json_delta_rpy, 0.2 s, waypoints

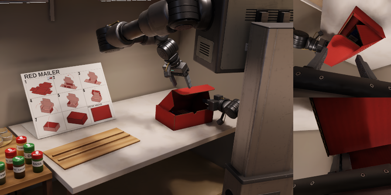R 539 -118 104, 96 23 -14, -23 97 0, 3. L 462 59 226, 17 -48 -86, 84 53 -13, 75. Base. Camera -1029 741 741, 89 -30 -34, -31 -95 5

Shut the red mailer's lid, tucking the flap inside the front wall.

{"right": {"position": {"x": 0.6, "y": 0.1, "z": -0.7}, "rotation": {"roll": -0.1, "pitch": 0.3, "yaw": -0.2}, "grip": 0.05}, "left": {"position": {"x": 10.3, "y": -13.0, "z": 2.6}, "rotation": {"roll": 4.5, "pitch": 4.0, "yaw": -8.1}}}
